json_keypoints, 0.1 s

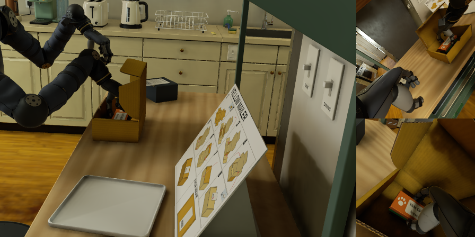R 561 4 912, -1 0 -100, 100 0 -1, 46, tips 15 16 124, 23 78 125, 6 78 125, -10 42 56, -22 42 51. L 430 310 1024, 8 -3 -100, -94 34 -8, 30, tips 15 -24 124, 24 -70 125, 6 -70 125, -10 -40 66, -21 -39 60. Base. Camera 752 -1356 1425, 1 94 -35, 100 1 5
{"right": {"points": [561.3, 4.0, 1031.9, 527.4, 3.7, 912.1, 593.9, 3.6, 911.8], "thumb": [15.5, 16.2, 124.1], "index": [23.3, 77.6, 125.5], "middle": [6.4, 77.7, 125.1], "ring": [-10.0, 42.5, 55.9], "little": [-21.8, 41.6, 51.3]}, "left": {"points": [420.2, 313.9, 1143.1, 406.1, 318.7, 1021.5, 453.2, 301.8, 1025.7], "thumb": [15.4, -24.4, 124.1], "index": [24.0, -69.7, 125.0], "middle": [6.5, -69.6, 124.9], "ring": [-9.9, -40.0, 66.3], "little": [-21.0, -38.9, 59.9]}, "base": [0.0, 0.0, 0.000]}

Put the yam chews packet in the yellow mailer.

{"right": {"points": [561.2, 3.6, 1024.6, 535.0, 3.7, 904.7, 587.0, 3.5, 904.6], "thumb": [16.4, 33.2, 121.1], "index": [22.5, 68.3, 124.3], "middle": [6.2, 68.4, 123.1], "ring": [-10.4, 42.0, 56.3], "little": [-21.1, 40.7, 52.1]}, "left": {"points": [420.0, 314.4, 1143.0, 405.8, 319.3, 1021.3, 453.1, 302.3, 1025.6], "thumb": [15.4, -24.9, 124.8], "index": [23.9, -69.0, 124.8], "middle": [6.5, -70.0, 124.9], "ring": [-10.7, -40.0, 66.1], "little": [-20.7, -38.9, 60.0]}}
